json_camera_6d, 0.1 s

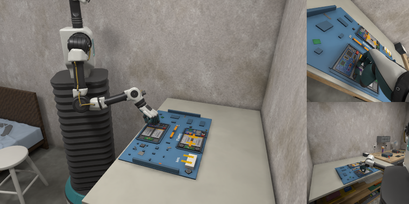R -9 141 1290, 0 92 40, 94 14 -32, 0, tips 18 35 107, 19 55 108, 7 45 63, -10 43 56, -22 42 51. Base. Camera 682, 0 -91 -40
{"arm": {"position": [-0.009, 0.141, 1.290], "rotation": [0.353, -0.375, 0.857, 0.936, 0.141, -0.323], "gripper": 0.000, "thumb": [0.018, 0.035, 0.107], "index": [0.019, 0.055, 0.108], "middle": [0.007, 0.045, 0.063], "ring": [-0.010, 0.043, 0.056], "little": [-0.022, 0.042, 0.051]}, "base": [0.000, 0.000, 0.000]}

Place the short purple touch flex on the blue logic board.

{"arm": {"position": [-0.014, 0.140, 1.315], "rotation": [0.351, -0.377, 0.857, 0.936, 0.144, -0.320], "gripper": 0.000, "thumb": [0.019, 0.044, 0.102], "index": [0.020, 0.047, 0.104], "middle": [0.007, 0.045, 0.063], "ring": [-0.010, 0.043, 0.055], "little": [-0.021, 0.041, 0.051]}, "base": [0.000, 0.000, 0.000]}
